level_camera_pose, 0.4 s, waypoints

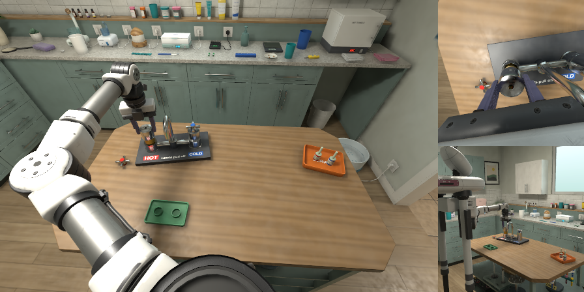R -281 487 564, 0 100 1, 98 0 21, 49. Base. Head -4 46. Camera 1460, 0 72 70, 100 0 0
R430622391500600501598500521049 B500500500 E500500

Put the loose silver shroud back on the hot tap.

R430629391500600501598500521040
